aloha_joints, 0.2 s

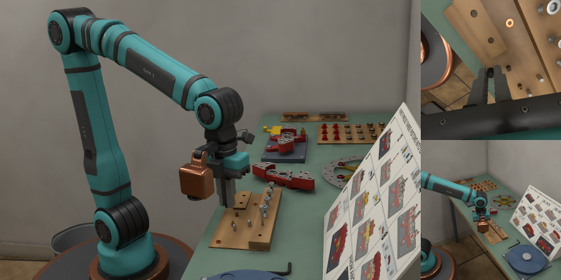R joints 34 -11 124 0 67 83, 433 -256 34, 0 0 -100, 89 -45 0, 11. Camera 550 -1178 505, -15 94 -32, 99 12 -9
[0.601, -0.199, 2.172, -0.003, 1.163, 1.443, 0.10]

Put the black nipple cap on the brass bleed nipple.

[0.509, -0.221, 2.140, -0.003, 1.219, 1.457, 0.00]
